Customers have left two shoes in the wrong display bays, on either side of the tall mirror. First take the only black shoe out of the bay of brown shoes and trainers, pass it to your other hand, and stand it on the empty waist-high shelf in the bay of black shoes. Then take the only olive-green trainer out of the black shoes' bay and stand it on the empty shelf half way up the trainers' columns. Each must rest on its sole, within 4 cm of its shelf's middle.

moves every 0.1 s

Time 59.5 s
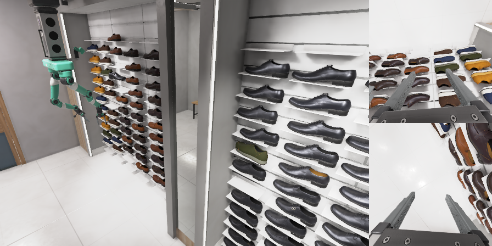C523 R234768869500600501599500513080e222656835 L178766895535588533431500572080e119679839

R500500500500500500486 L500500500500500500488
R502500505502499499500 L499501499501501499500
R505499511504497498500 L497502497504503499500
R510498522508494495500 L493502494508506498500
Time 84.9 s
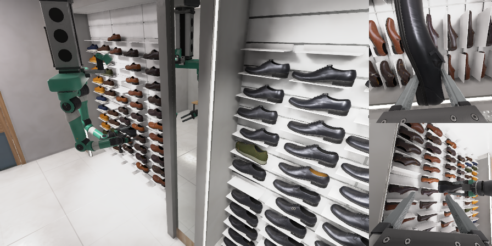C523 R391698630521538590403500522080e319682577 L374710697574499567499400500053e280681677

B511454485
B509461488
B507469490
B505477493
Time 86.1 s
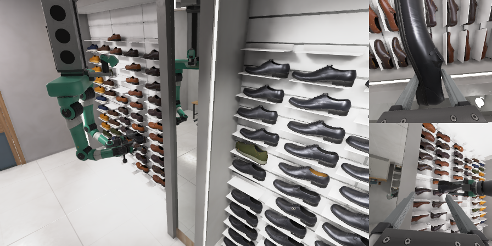C523 R411698597527538589404500529080e336682549 L399709665579499561499400500053e304681652

B537450481
B540445479
B543442479
B544440478
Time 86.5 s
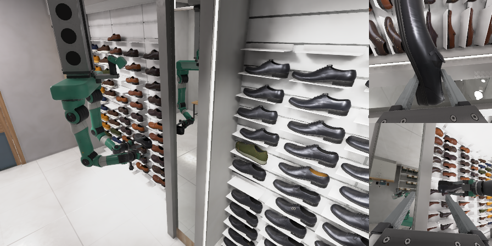C523 R430698574532538587406500535080e352682530 L422709642582499557499400500053e326681635

B545440477
B544440477
B543442478
B540445480
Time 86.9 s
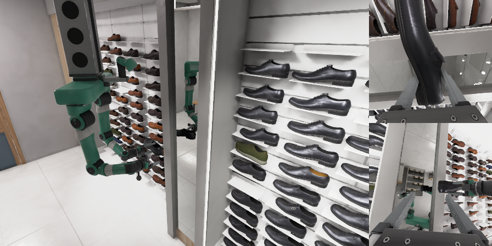C523 R450698547537538585409500540080e370682508 L446709616586499552499400500053e350681614

B538449481
B534455483
B529461485
B523469488
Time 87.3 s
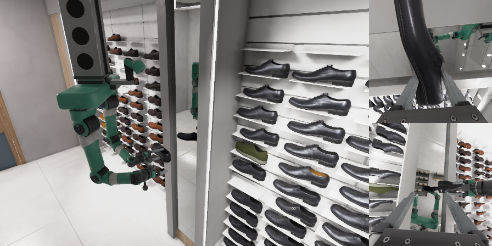C523 R465698525541538583411500545080e382682490 L464709594588499548499400500053e368681597

B517477491
B511485494
B506493497
B505495498
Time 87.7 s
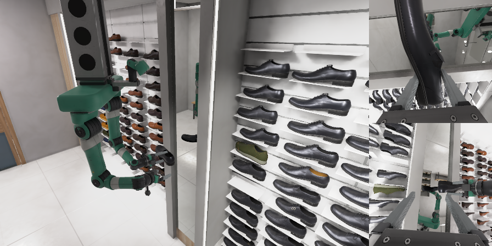C523 R470698516543538582411500546080e387682483 L470710585589499546499400500053e374681590

B510492496
B518484493
B527476489
B534469486
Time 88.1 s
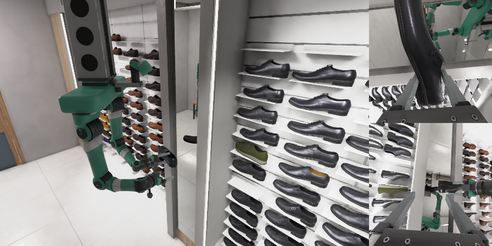C523 R475698510544538581412500548080e392682478 L477710579590499544499400500053e381681585

B540464483
B545459481
B550455479
B553452478
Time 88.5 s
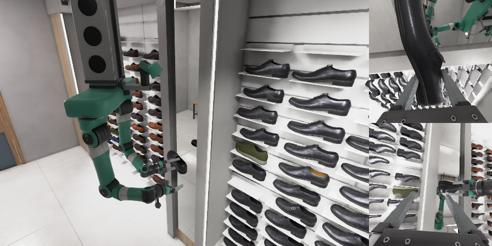C523 R491698490548538579415500552080e406682462 L496710558592499540499400500053e401681570

B555451477
B555450477
B555450477
B554451477
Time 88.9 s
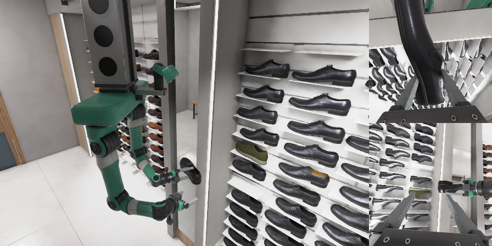C523 R510698463553538576418500558080e423682440 L519709531594499534499400500053e425681548

B551454478
B547457480
B542462483
B537467485
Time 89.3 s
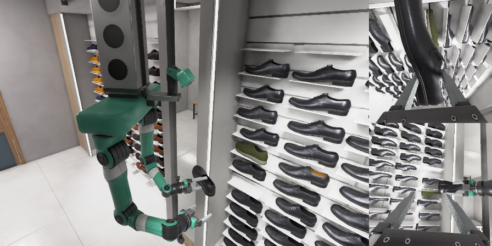C523 R525698438558538573422500562080e437682421 L538709505596499528499400500053e445681528

B530474487
B522480490
B514487494
B507494497
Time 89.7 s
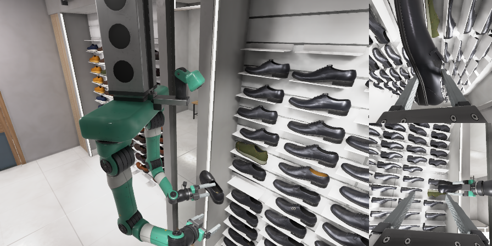C523 R532698425560538571423500564080e444682411 L547709492597499526499400500053e455681518

B507503499
B513512500
L501499501 B524521500
B535529500
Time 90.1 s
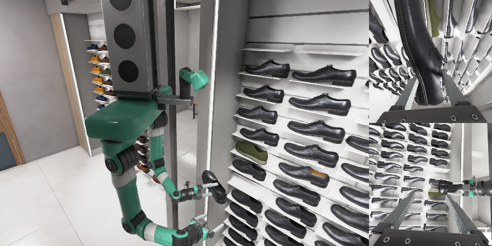C523 R537698428560538571424500565080e449682413 L552710495597499526499400500053e460681520

B544536500
B550541500
B552544500
B552544500
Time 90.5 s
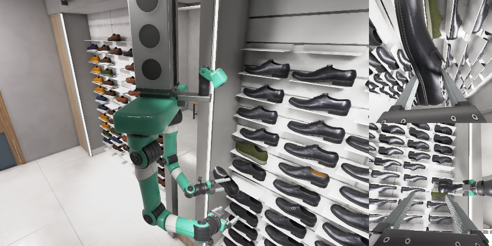C523 R559698439560538571424500565080e471682424 L574710506597499525499400500053e482681532

B549542500
B543537500
B535530500
B526522500
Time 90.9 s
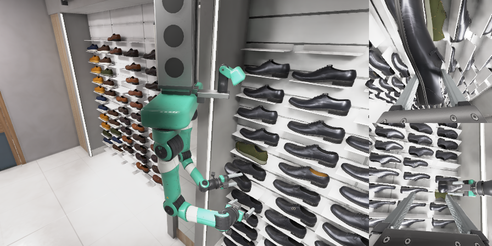C523 R580698450560538571424500565080e491682436 L595709518597499525499400500053e502681543

B515513500
hold
hold
hold
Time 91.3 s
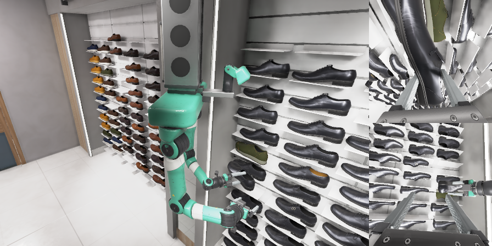C523 R584698453560538571424500565080e496682438 L599710520597499525499400500053e507681545

hold
hold
L500500500500500500500
R500502500 L500502500
R500506500e500506500 L500506500e500506500
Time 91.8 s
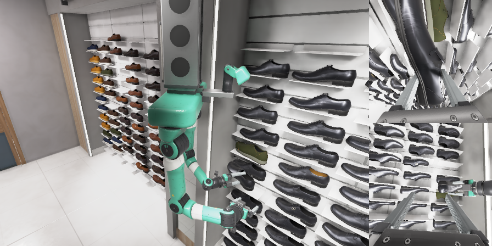C523 R584698453560538571424500565080e495682438 L599710520597499525499400500053e506681545

R500512500e500512500 L500512500e500512500
R500519500e500520500 L500518500e500520500
R500525500e500525500 L500524500e500525500
R500531500e500528500 L500530500e501528499
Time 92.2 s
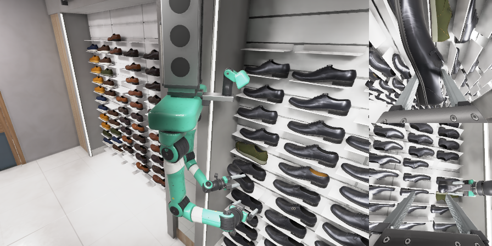C523 R584704453560538571424500565080e495686438 L599715520597500525499400500053e507685545

R500535500e500530500 L500535500e502530497
R500534500e500530500 L500534500e501531498
R500534500e500531500 L500534500e501531498
R500532500e500531500 L500532500e500531500
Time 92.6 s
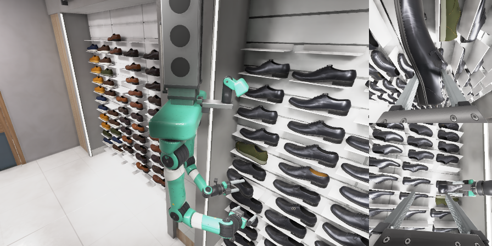C523 R584714453560538571424500564080e495695438 L599726520597499525499400500053e507694545

R501532500e500531500 L500531500e500531500
R501530500e500531500 L500530500e500531500
R501530500e500531500 L500530500e500531500
R500529500e500531500 L501529500e499531501
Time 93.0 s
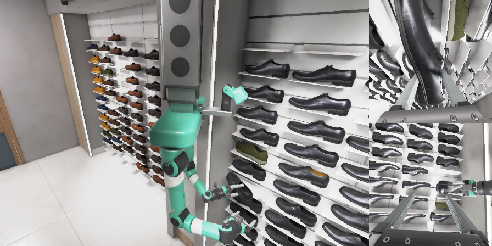C523 R584723453560538571424500565080e495704438 L599735520597499525499400500053e507704545

R500530500e500531500 L500530500e500531500
R500530500e500531500 L501529500e499531501
R500531500e500531500 L500530501e500531500
R500532500e500531500 L500531500e500531500
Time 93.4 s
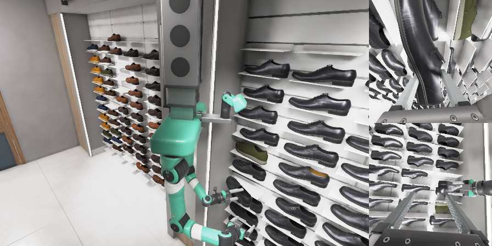C523 R584732453560538571424500565080e495713438 L599744520597499525499400500053e507713545

R500532500e500531500 L500531500e500531500
R500532500e500531500 L500531500e500531500
R500531500e500531500 L500530500e500531500
R500530500e500531500 L500530500e500531500
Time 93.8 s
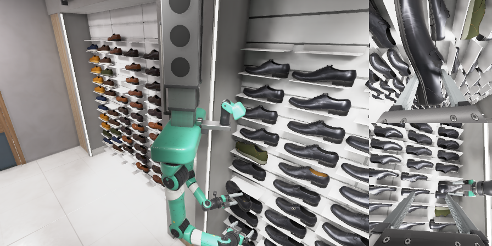C523 R584742453560538571424500565080e495722438 L599753520597499525499400500053e507722545

R500530500e500531500 L500530500e500531500
R500530500e500531500 L500530500e500531500
R500530500e500531500 L500530500e500531500
R500530500e500531500 L500529500e500531500
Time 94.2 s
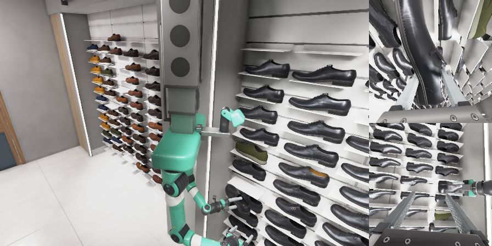C523 R584751453560538571424500565080e495731438 L599762520597499525499400500053e507731545

R500529500e500531500 L500529500e499531501
R500526500e501531500 L500526500e498531502
R500522500e501528500 L501521500e498528503
R501516500e501521500 L501515500e498520502
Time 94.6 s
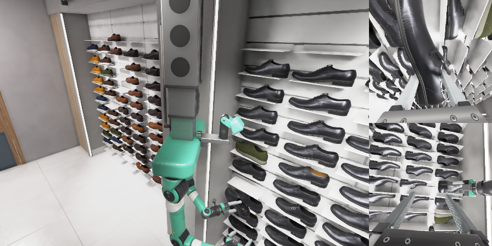C523 R584758453560538571424500565080e495740438 L599770520597500525499400500053e507740545

hold
hold
hold
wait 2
L504500508501498500500
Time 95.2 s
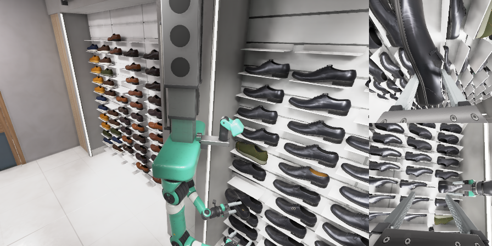C523 R584760453560538571424500565080e495743438 L599771520597500525499400500053e506743545

L509501518501496500500
L517501532501492500500
L523502544501489500500
L529502554501487500500
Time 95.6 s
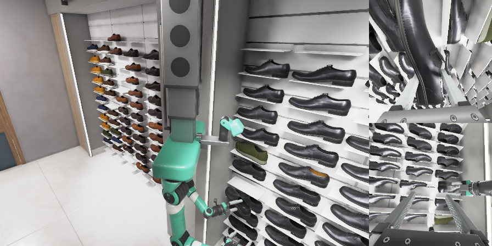C523 R584760453560538571424500565080e495743438 L603772526595499531499400500053e506743544

R500500500 L532502561501485500500
L533502562501486500500
L533501560501487500500
L531501554501489501500
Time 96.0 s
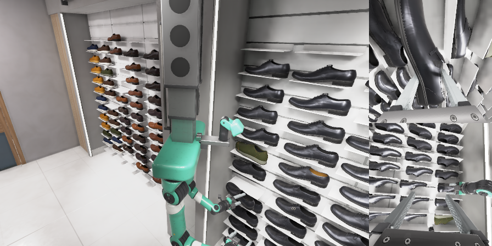C523 R584760453560538571424500565080e495743438 L613772544590499543499400499053e509743539

L529501549500490501500
L528501546500492501500
L528500544500493500500
L528500542501494500500
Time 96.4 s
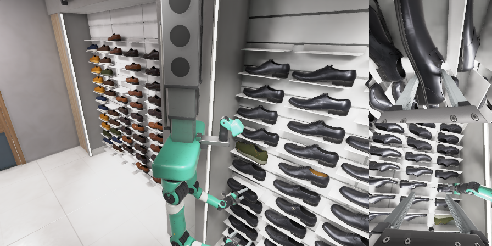C523 R584760452560538571424500565080e495743438 L621773558586500551500400499053e516743537

L527501540501495500500
L523502533501496500500
L518504526500497500500
L513505518
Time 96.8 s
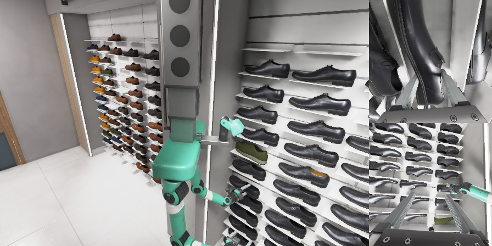C523 R584760453560538571424500565080e495743438 L629773568584499555499400499053e525742537

L510507512
L507505507
hold
hold
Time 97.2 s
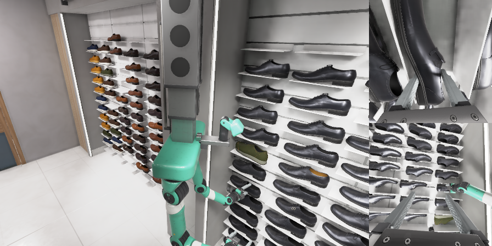C523 R584760453560538571424500565080e495743438 L631775571583499556499400499053e530741538

hold
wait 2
L500501500
L500502500
L500504500
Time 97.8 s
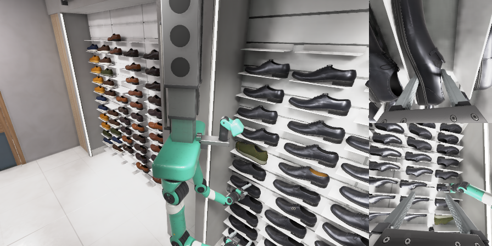C523 R584760453560538571424500565080e495743438 L631775571583499556500400500053e530741538

hold
L501503500
L500502500
L500502500
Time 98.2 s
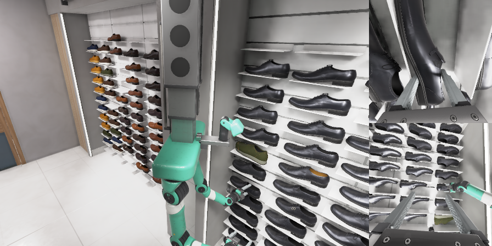C523 R584760453560538571424500565080e495743438 L631777571583499556500400499053e531741538

L500502500
hold
hold
hold
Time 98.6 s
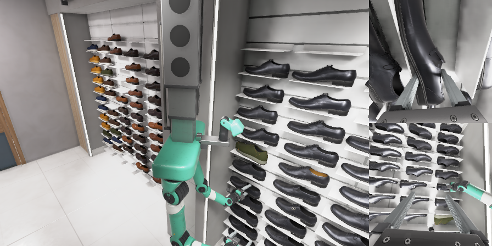C523 R584760453560538571424500565080e495743438 L631777571583499556500400499053e532741537

hold
L500498500500500500510
L500497500500500500513
L500496500
L500495500
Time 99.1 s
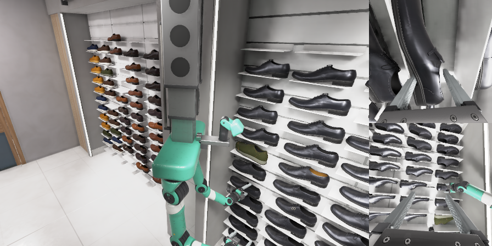C523 R584760453560538571424500565080e495743438 L631776571583499556500400499065e531741537

hold
hold
hold
hold
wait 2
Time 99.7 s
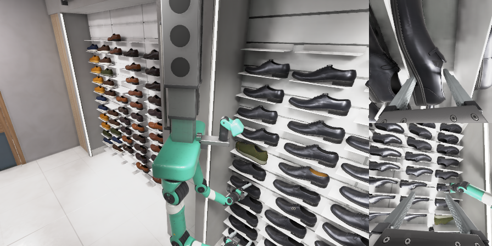C523 R584760453560538571424500565080e495743438 L631776571583499556500400499066e530741538

R501496498 L494500496
R502492496 L487501491
R504487493501500499500 L480501486
R505482491501501499500 L475501483
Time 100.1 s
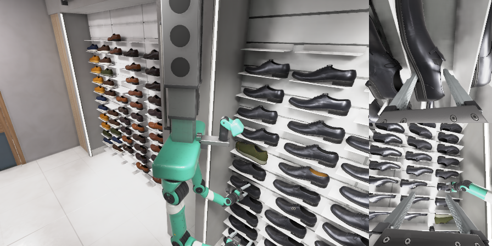C523 R584758451560537571424500565080e496743437 L628776569583499556500400499066e527742537

R506476488 L470501480
R507472486502501498500 L465501476500500500514
R508469484 L457501469497500500500
R509468483502501498500 L452501463494500500500
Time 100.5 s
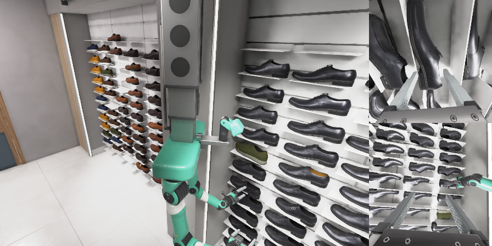C523 R587750447561535571424500565080e499743435 L617776561583500556500400500066e518743537

R509467483502501498500 L453503461487501501500
R509467483 L459504461481501501500
R509467483502501498500 L465505463477501501500
R510466484502501498500 L470505464474502501500
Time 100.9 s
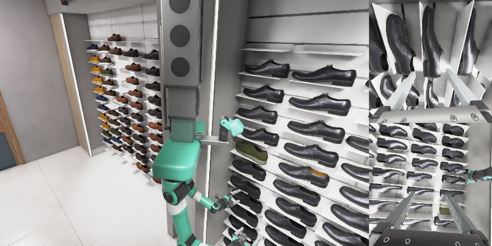C523 R589740442562533571425500566080e505741431 L605777550583511554501402518080e506743541

R509467483502501498500 L471505464474502502500
R509467483502502498500 L472505465473502502500
R509467483 L472505464473501502500
R509467483502502498500 L472505464473501502500
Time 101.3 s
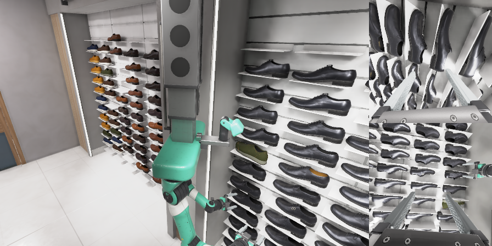C523 R592730437564531570426500567080e510740426 L596778540584526548504410543080e502742547

R510466483502501498500 L472505463473501502500
R509466483502501498500 L472504463473502501500
R509467483502501498500 L472504463473501501500
R509467483502501498500 L472504463473501501500
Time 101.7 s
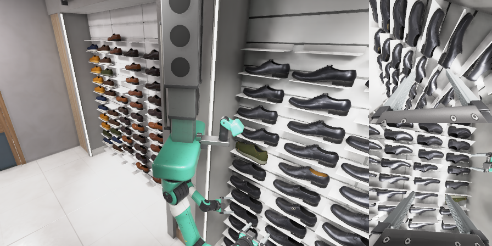C523 R594720432565528570427500568080e515736420 L587780529584539537506425566080e501741553

R509467483502501498500 L472504462473501502500
R510467483502501498500 L472504462473501502500
R509466483502501498500 L472503462473501502500
R509467483502502498500 L472503462473501502500
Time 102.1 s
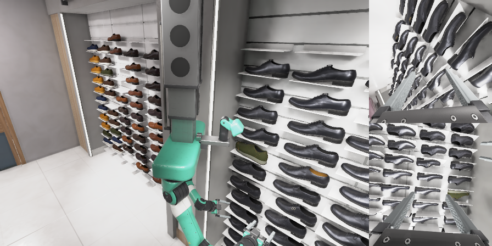C523 R597711427566526570427500569080e520732414 L579781518583550524508445583080e504741557

R509466483502502498500 L472503462472501502500
R509467483 L472503461472502501500
R509467483502501499500 L472502461472501501500
R509469484502501498500 L472502461473501502500
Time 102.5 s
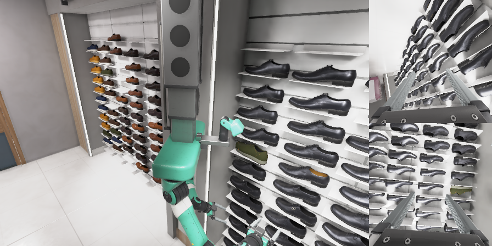C523 R600701422568524570428500570080e525727408 L570781507583555508510470595080e507740560

R508472486 L473501463474501502500
R507476488502501498500 L475501466476501502500
R505481491 L479501473480501501500
R504486493 L484501479485501501500
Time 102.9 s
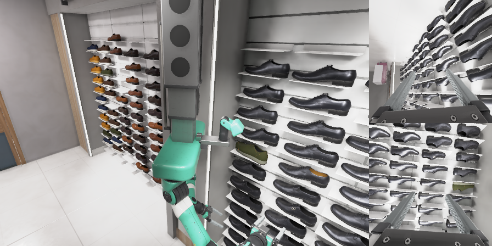C523 R602694418569521570429500570080e528723404 L563782498582557494511494599080e512740561

R502491496
hold
hold
hold
hold
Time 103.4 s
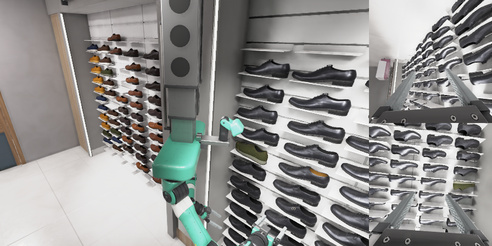C523 R602692418569521569429500570080e529721403 L561782495581557490512499599080e513740560

hold
B500500505
B501500514
L500500500 B501500526
B502500536
